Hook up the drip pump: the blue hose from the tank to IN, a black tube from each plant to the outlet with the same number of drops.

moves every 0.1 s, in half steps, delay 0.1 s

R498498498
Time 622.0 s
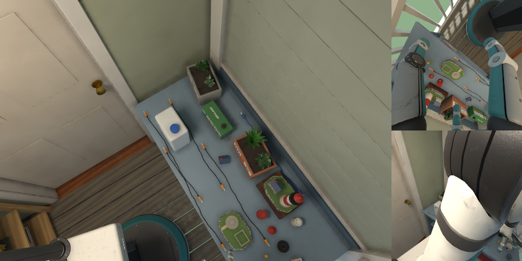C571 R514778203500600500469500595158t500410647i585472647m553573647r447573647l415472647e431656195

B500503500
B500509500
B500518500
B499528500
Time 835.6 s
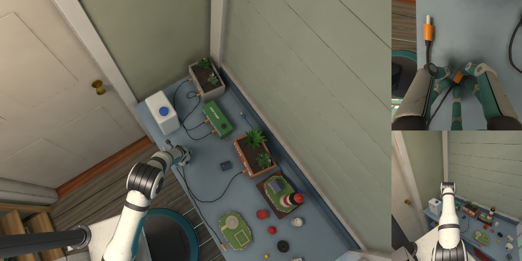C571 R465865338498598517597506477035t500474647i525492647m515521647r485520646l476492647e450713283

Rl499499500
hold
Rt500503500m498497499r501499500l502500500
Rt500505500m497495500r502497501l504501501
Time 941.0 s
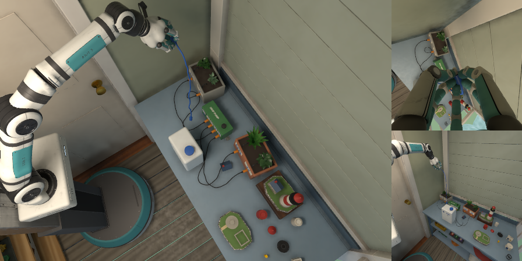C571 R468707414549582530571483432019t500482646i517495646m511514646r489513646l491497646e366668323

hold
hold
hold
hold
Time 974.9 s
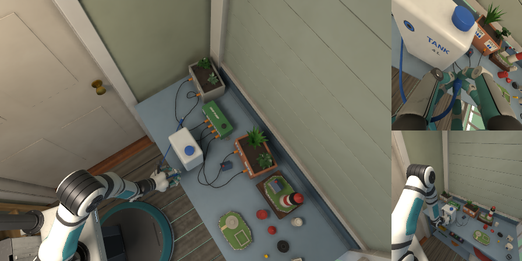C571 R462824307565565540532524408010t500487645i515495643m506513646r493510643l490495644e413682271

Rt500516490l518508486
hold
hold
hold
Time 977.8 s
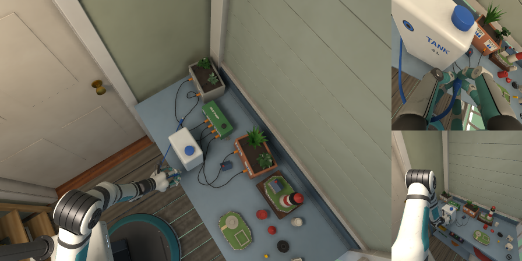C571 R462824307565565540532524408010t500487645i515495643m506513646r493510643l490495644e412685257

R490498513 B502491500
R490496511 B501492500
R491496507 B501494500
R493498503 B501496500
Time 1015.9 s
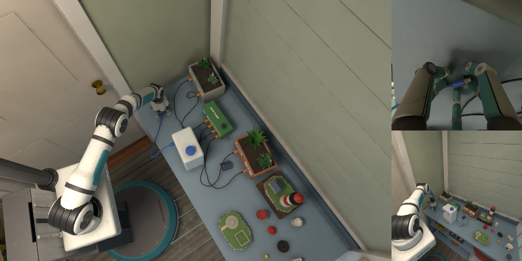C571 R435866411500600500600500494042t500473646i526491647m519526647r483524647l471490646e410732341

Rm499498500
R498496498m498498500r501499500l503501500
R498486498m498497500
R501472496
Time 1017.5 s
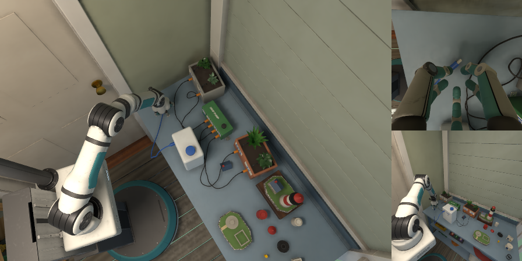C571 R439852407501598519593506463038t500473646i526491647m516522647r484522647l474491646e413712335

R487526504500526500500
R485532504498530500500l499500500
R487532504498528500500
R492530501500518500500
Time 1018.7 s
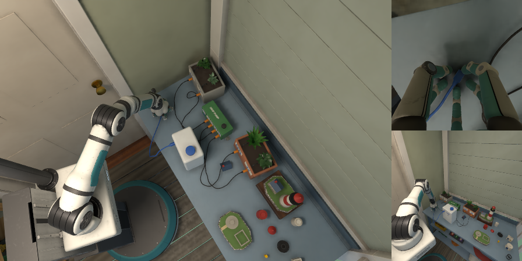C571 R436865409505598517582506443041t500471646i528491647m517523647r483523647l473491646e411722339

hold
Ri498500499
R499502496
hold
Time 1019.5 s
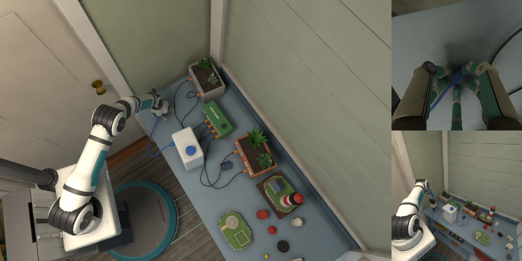C571 R436865409505598517582506443040t500471646i528491647m517523647r484523646l473491646e411723339

Rt500503500i496501500m498497500r501498500l503501500
Rt500505500i495502500m497496500r503496500l504502500
Rl505502500
Rt500505500i495502500m497496500r503496500l504502500
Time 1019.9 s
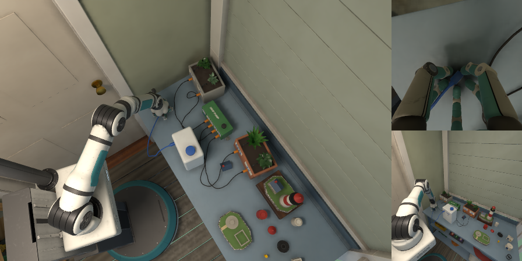C571 R436865409505598517582506443033t500476646i525492647m515520647r486520646l477492646e411723339

Rt500505500i495501500m497496500r503496500l504501500
Ri500500499m497496500r502496500l504501500
Rt500505500m497496500r502496500l499500500
Rt500505500i501499499m497496500r503496500
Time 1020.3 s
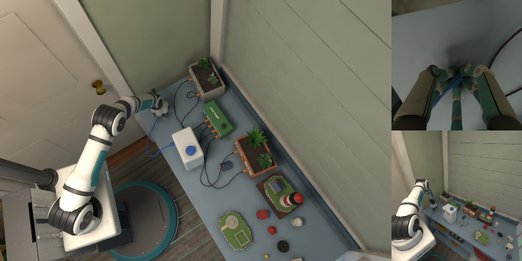C571 R436865409505598517582506443023t500481646i523493647m512516647r488516646l480493646e411723339

Rt500505500m497496500r503496500
Rt500505500m496495499r500501500
Rt500501500i499500500m498498499r501499500l500501500
Rt500502499i497501499m498497498r502498499l503501499
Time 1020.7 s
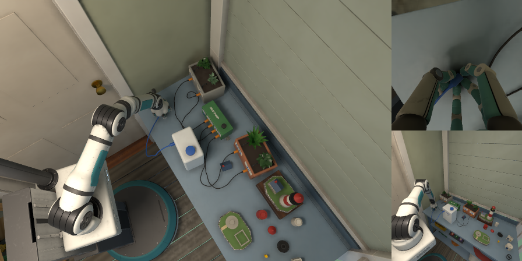C571 R436865409505598517582506443017t500484647i524492646m510513648r490514647l479493646e411723339

Rr502497498
Rt500502498
Rr501498499
hold
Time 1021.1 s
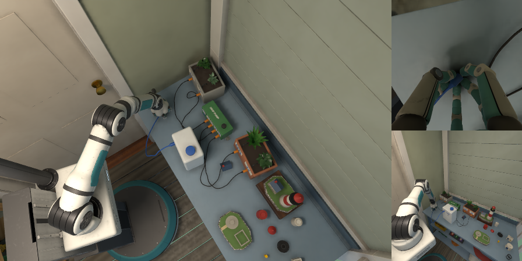C571 R436865409505598517582506443016t500484646i523492646m510513647r490513646l480493646e411723339

hold
R498496498t500506497i491503496m495492495r505493496l507503497
R498490498t500512494i484505492m490486490r509486491l515506492
R498484498t500514492i481506490m488483488r511484489l518507490
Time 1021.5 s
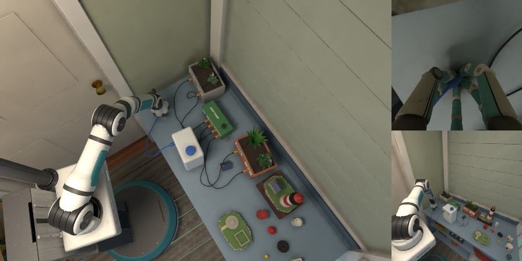C571 R436865409505598517582506443014t500485646i521493645m509513646r491512646l481493645e411722339

R498480498t500514492i484505491m489484488r510485489
R498476498i483506490m488483487r511484488l517506490
R500474498t500514492l518506490
R500472498i482506489m488482486l518506489
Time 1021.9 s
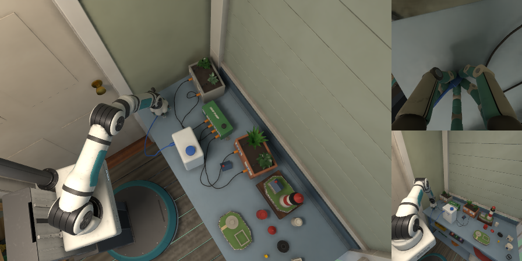C571 R436861409505598517582506443013t500485646i520493645m508512646r492512645l482494645e411720339

R500468498t500515491r511483487
R499476496r512483487l519507489
R498488498i481506489m487481485l519507488
R498496498t500516491r512482486
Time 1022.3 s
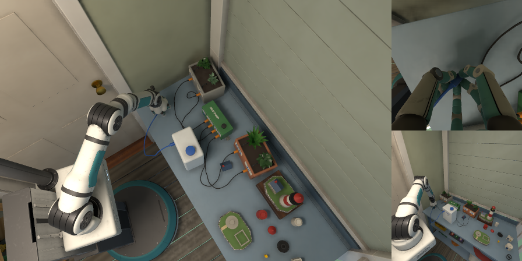C571 R436856409505598517582506443012t500485646i520494645m508512646r492512645l482494645e410715338

hold
hold
R503496496t500522485i472509481m482474476r517475478l528510480
R507494495502502500500t500524483i470510479m481472474r518474475l530510478
R516490490508506501500i470510478m481472473l530510477
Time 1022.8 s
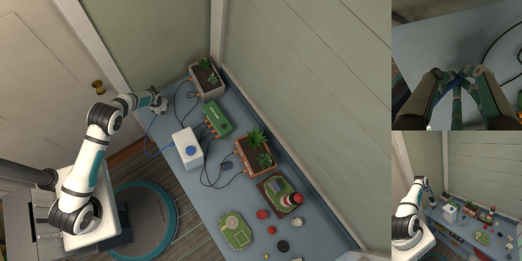C571 R437856409505598517582506443012t500486646i519494645m508512646r493511645l482494645e410715338

R526488486514508502500r518474475
R539490479516512498500
R550494475517516492500
R557498472520518489500
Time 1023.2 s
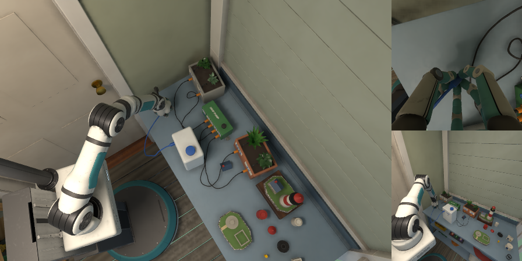C571 R444854406507596526577511437011t500486646i519494644m507512646r493511645l483494644e415711334

R561500470520520487500
R563502471520520485500
R563504469521518483500
R563504467517518478500
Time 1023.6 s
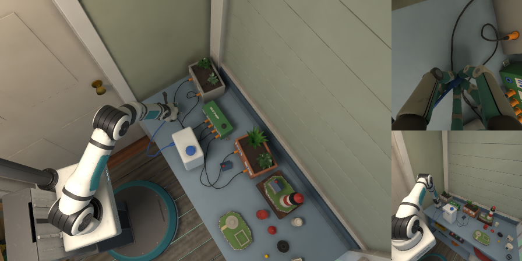C571 R458855401522590539569514429011t500486646i519494644m507512646r493511645l483494644e420710331

R563504469514518474500
R561504470510518471500
R556506474506518471500
R550506479502518472500
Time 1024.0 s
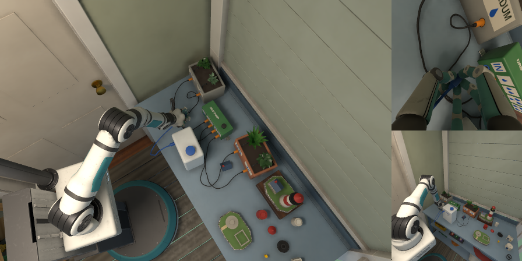C571 R472856395544579542561509421011t500486646i519494644m507512646r493511645l483494644e423714331

R544508486500516472500
R533510493499512478500
R525512498498506486500
R518510501499504492500
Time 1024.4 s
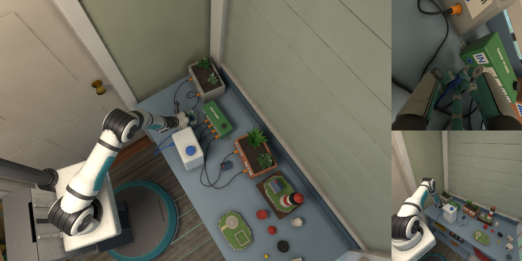C571 R482858392561570537553499415011t500486646i519494644m507512646r493511645l483494644e423722333

R510510501
R504504501
R500500498502500498500
hold
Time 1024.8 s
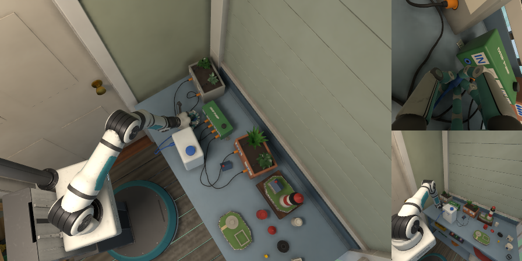C571 R485860393563569536552497414011t500486646i519494644m507512646r493511645l483494644e424724334

R498496498500500500500
hold
hold
R504500503
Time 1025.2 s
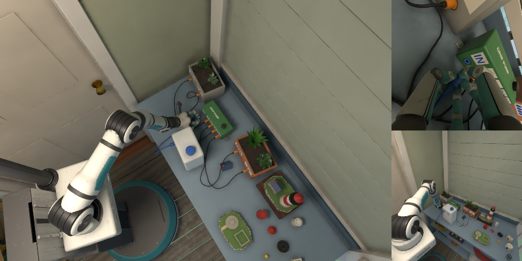C571 R485860393564568536552497414011t500486646i519494644m507512646r493511645l483494644e424724334

R513502508500498498500
R519506511
R521510511502496498500
R517510509
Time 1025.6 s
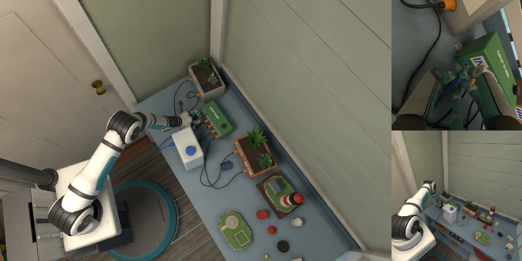C571 R487861395564568536552497415011t500486646i519494644m507512646r493511645l483494644e425727333

R513504506
R510500503
R506498503
R502498500500500500500
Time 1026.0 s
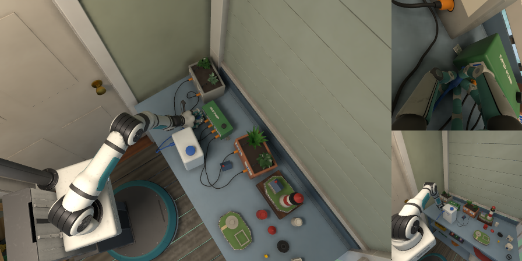C571 R491863397563567538554497416011t500486646i519494644m507512646r493511645l483494644e426730333

hold
R500498498
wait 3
R500496500
R502496500
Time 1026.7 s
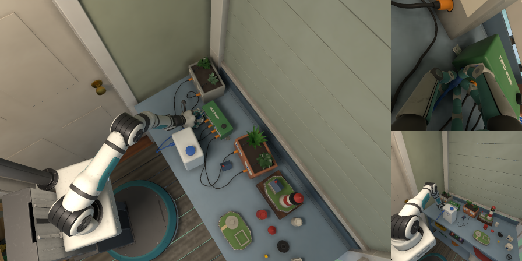C571 R491863397563568538553497416011t500486646i519494644m507512646r493511645l483494644e426730333

R504496501
hold
R502498498
hold
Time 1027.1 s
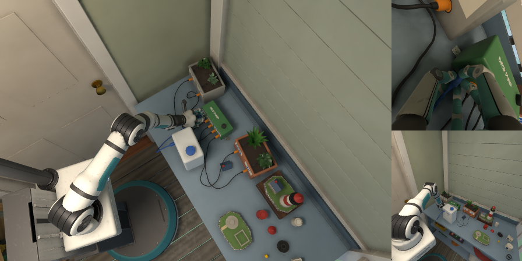C571 R492863398563567538554497416011t500486646i519494644m507512646r493511645l483494644e426730333

R503500496
hold
R502498498
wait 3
R504496501497500495500
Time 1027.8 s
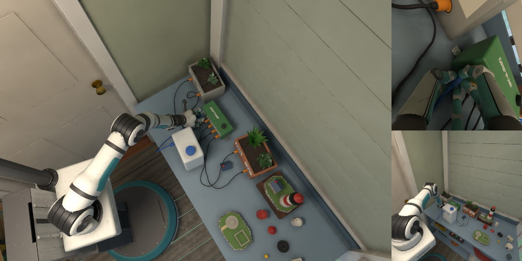C571 R492863398563567538554497416011t500486646i519494644m507512646r493511645l483494644e427730333

R504494503491500491500
R504494503490502486500
R504494503492504485500
R504496501506504489500i474509481l530510478
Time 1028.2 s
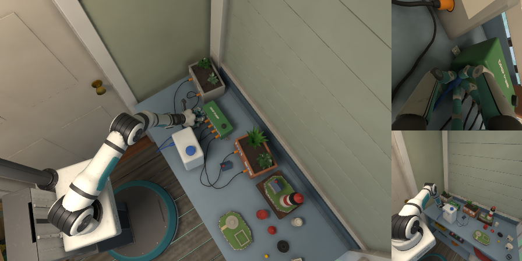C571 R492862398568565533553488416011t500486646i516494643m507512645r493511645l483494644e424732334

R504498499521504495500
R506498499534504503500
R506498501538504505500
R506498501523504495500
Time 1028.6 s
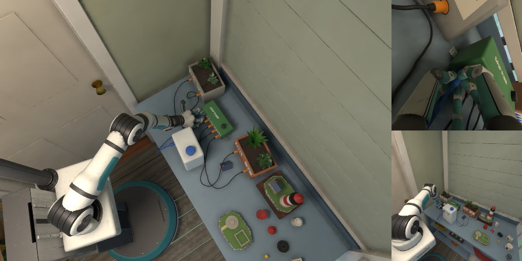C571 R492862398569559541550502414011t500486645i516494643m508511646r495512644l484496643e426734333

R506496503508506487500
R504496503502504488500
hold
hold
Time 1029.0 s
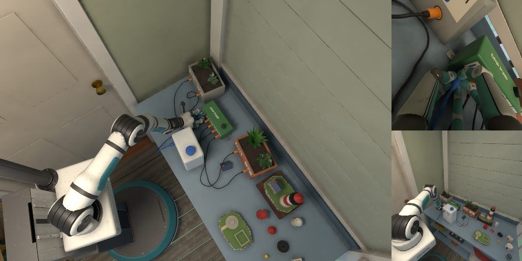C571 R492862398573554543548504413011t500486645i515494643m507511645r495512644l485495643e425736334

R508496503490500497500
R507494505479500495500
R509496507477500491500
R509496507483500489500
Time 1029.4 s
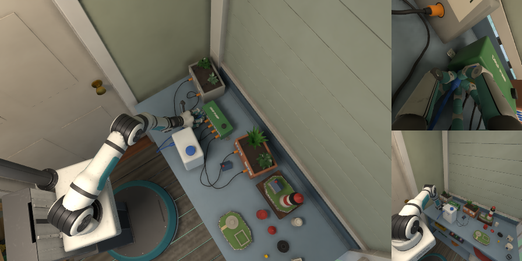C571 R492862398573556538549497413010t500486645i515494643m507512645r495512644l485495643e424735335

R508496503500500498500
R508498501517500509500
R508498501524500514500
R508498501522500513500
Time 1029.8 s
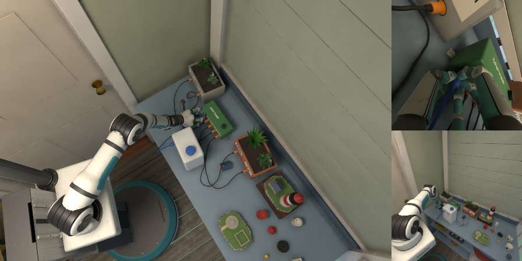C571 R493862399572557539549498413010t500486645i515494643m507511645r495512644l485495643e425735334

R508496503506500503500
R507496505487500490500
R505498505480500485500
R505498505482500487500
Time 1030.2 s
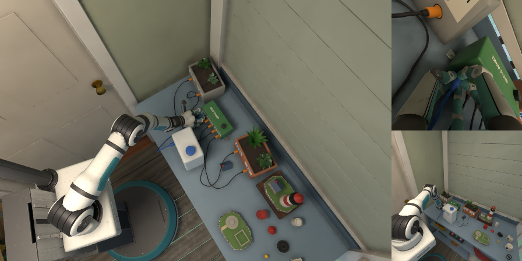C571 R493862399573557538549497413010t500486645i515494643m507512645r495512644l485495643e424736335

R508496503498500498500
R508496501515500508500
R506496501515500508500
R506496501
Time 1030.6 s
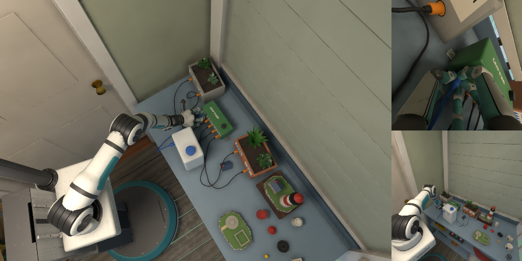C571 R493862399572557539548498413010t500486645i515494643m507512645r495512644l485495643e425735334

hold
hold
R504498503508504501500t500521486i477509483m483475477r514476479l525508482
R502498500514508504500t500509493i488505493m492487489r506487491l513504492
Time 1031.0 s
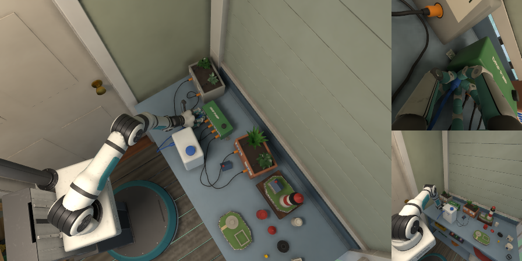C571 R493862399572557540548500412010t500486645i515494643m507512645r495512644l485495643e425735334

R500498500516510504500t500495500i502501502m503502499r496502501l499499501
R500498500514508504500t500491501i507499503m507507501r492507502l493498503
R496496497514508502500t500490502i508499504m507508502r491508503l493497503
R493496493516510502500i509499504m507507502r491508502l493497503
